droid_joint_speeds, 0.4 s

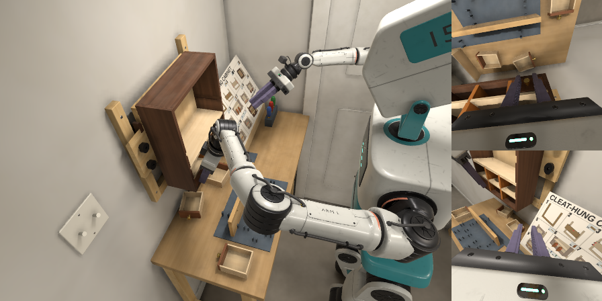R joints 87 82 -84 105 112 -37 -27, 567 -305 309, 66 54 -53, 63 -77 0, 24. L joints 109 18 -107 77 89 -71 -119, 629 87 265, 41 1 -91, -2 100 0, 32. Torso joints 397. Base. Camera 239 642 1040, 33 -63 -70, -93 -36 -11

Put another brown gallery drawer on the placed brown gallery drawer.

[0.00, 0.00, 0.00, 0.00, 0.00, 0.00, 0.00, 0.81, 0.07, 0.03, 0.04, 0.07, 0.03, -0.07, 0.02, 0.75, 0.000, 0.000, 0.000, 0.000]
